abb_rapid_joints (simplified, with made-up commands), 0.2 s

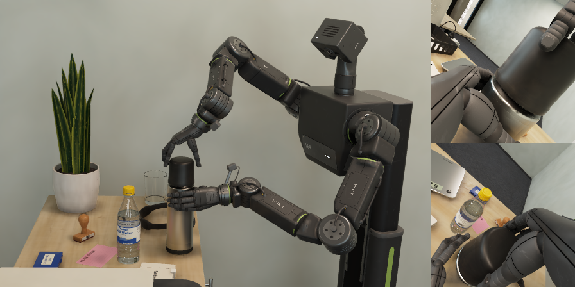R joints 126 9 -124 92 88 -68 100, 570 -21 275, -1 1 -100, 94 -35 -1, 81, tips 13 -8 104, 17 87 105, 4 83 105, -11 84 102, -24 86 86. L joints 31 22 -58 107 -31 -50 147, 573 -25 182, 60 -78 -17, -80 -60 -7, 81, tips 12 18 99, 17 -93 102, 3 -93 103, -11 -96 99, -23 -86 87. Torso joints 786. Camera 1202 1674 851, -38 -88 -27, -92 39 4
T_ROB_R: MoveAbsJ [125.6,9.1,-124.4,91.7,87.8,-67.5,100.2], v10, fine, tool0;
T_ROB_R: g_MoveTo 80.6;
T_ROB_R: Set_thumb [13.0,-8.3,103.9];
T_ROB_R: Set_index [17.2,86.5,105.0];
T_ROB_R: Set_middle [3.8,83.1,104.9];
T_ROB_R: Set_ring [-10.8,83.7,102.0];
T_ROB_R: Set_little [-23.5,86.5,86.3];
T_ROB_L: MoveAbsJ [31.5,22.2,-57.6,107.4,-31.2,-50.4,147.5], v10, fine, tool0;
T_ROB_L: g_MoveTo 80.6;
T_ROB_L: Set_thumb [12.4,18.0,99.3];
T_ROB_L: Set_index [17.5,-93.4,101.9];
T_ROB_L: Set_middle [3.3,-93.4,103.2];
T_ROB_L: Set_ring [-10.7,-95.7,99.1];
T_ROB_L: Set_little [-23.4,-85.8,86.9];
Set_torso [786.3];

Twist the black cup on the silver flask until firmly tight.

T_ROB_R: g_MoveTo 62.6;
T_ROB_R: Set_thumb [13.0,-4.4,104.4];
T_ROB_R: Set_index [17.2,80.8,105.0];
T_ROB_R: Set_middle [3.8,77.3,105.0];
T_ROB_R: Set_ring [-10.8,78.7,102.0];
T_ROB_R: Set_little [-23.5,90.4,84.3];
T_ROB_L: Set_thumb [12.4,14.5,101.3];
T_ROB_L: Set_index [17.5,-88.3,104.4];
T_ROB_L: Set_middle [3.3,-88.5,105.2];
T_ROB_L: Set_ring [-10.7,-90.2,102.2];
T_ROB_L: Set_little [-23.3,-85.0,87.4];
